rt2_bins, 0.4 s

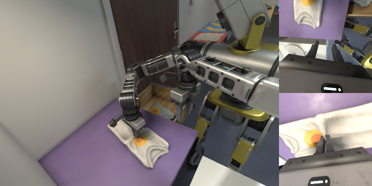R 458 -216 158, 0 1 -100, 1 -100 -1, 7. L 333 -53 301, 11 0 -99, -99 -1 -11, 44. Base. Camera 683 194 719, -46 -67 -58, -75 64 -15

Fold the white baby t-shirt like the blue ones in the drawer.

0 128 128 141 128 128 128 237 128 128 128 128 128 128 154 128 128 128
